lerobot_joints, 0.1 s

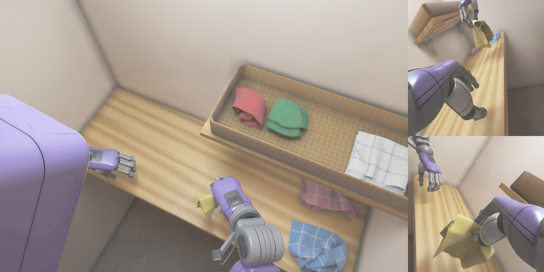R joints 19 21 -2 131 50 -80 -22, 401 -108 999, 21 21 -95, 64 71 30, 0, tips 16 45 121, 21 58 124, 4 57 123, -12 55 122. L joints 7 39 1 108 84 -66 -60, 370 209 888, 12 -25 -96, -42 86 -28, 47, tips 15 -16 124, 21 -77 126, 4 -78 126, -13 -78 122. Torso joints 505. Base. Camera 183 -213 1748, 42 26 -87, 44 -90 -5
{"right_j1.pos": 18.5, "right_j2.pos": 20.7, "right_j3.pos": -2.3, "right_j4.pos": 130.9, "right_j5.pos": 50.1, "right_j6.pos": -80.0, "right_j7.pos": -21.8, "right_grip.pos": 0, "right_thumb_x.pos": 15.9, "right_thumb_y.pos": 44.6, "right_thumb_z.pos": 121.3, "right_index_x.pos": 20.7, "right_index_y.pos": 58.1, "right_index_z.pos": 124.5, "right_middle_x.pos": 3.8, "right_middle_y.pos": 56.7, "right_middle_z.pos": 123.3, "right_ring_x.pos": -12.5, "right_ring_y.pos": 55.0, "right_ring_z.pos": 121.8, "left_j1.pos": 7.5, "left_j2.pos": 39.4, "left_j3.pos": 0.7, "left_j4.pos": 108.0, "left_j5.pos": 83.8, "left_j6.pos": -66.0, "left_j7.pos": -60.4, "left_grip.pos": 49, "left_thumb_x.pos": 15.2, "left_thumb_y.pos": -15.8, "left_thumb_z.pos": 124.4, "left_index_x.pos": 21.0, "left_index_y.pos": -77.4, "left_index_z.pos": 125.5, "left_middle_x.pos": 3.9, "left_middle_y.pos": -77.9, "left_middle_z.pos": 125.6, "left_ring_x.pos": -13.0, "left_ring_y.pos": -78.4, "left_ring_z.pos": 121.9, "t1.pos": 505.4, "forward.pos": 0.0, "left.pos": 0.0, "turn_left.pos": 0.0}

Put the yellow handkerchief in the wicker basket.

{"right_j1.pos": 16.1, "right_j2.pos": 20.7, "right_j3.pos": 6.8, "right_j4.pos": 134.4, "right_j5.pos": 52.1, "right_j6.pos": -78.8, "right_j7.pos": -19.7, "right_grip.pos": 0, "right_thumb_x.pos": 17.1, "right_thumb_y.pos": 51.9, "right_thumb_z.pos": 118.3, "right_index_x.pos": 20.2, "right_index_y.pos": 50.1, "right_index_z.pos": 121.6, "right_middle_x.pos": 3.8, "right_middle_y.pos": 56.4, "right_middle_z.pos": 123.4, "right_ring_x.pos": -12.5, "right_ring_y.pos": 55.1, "right_ring_z.pos": 121.8, "left_j1.pos": 7.5, "left_j2.pos": 39.5, "left_j3.pos": 0.7, "left_j4.pos": 108.2, "left_j5.pos": 83.7, "left_j6.pos": -66.0, "left_j7.pos": -60.2, "left_grip.pos": 49, "left_thumb_x.pos": 15.5, "left_thumb_y.pos": -15.8, "left_thumb_z.pos": 124.4, "left_index_x.pos": 21.0, "left_index_y.pos": -76.8, "left_index_z.pos": 125.5, "left_middle_x.pos": 4.0, "left_middle_y.pos": -77.3, "left_middle_z.pos": 125.6, "left_ring_x.pos": -13.0, "left_ring_y.pos": -78.6, "left_ring_z.pos": 121.9, "t1.pos": 504.8, "forward.pos": -0.2, "left.pos": 0.0, "turn_left.pos": 0.0}
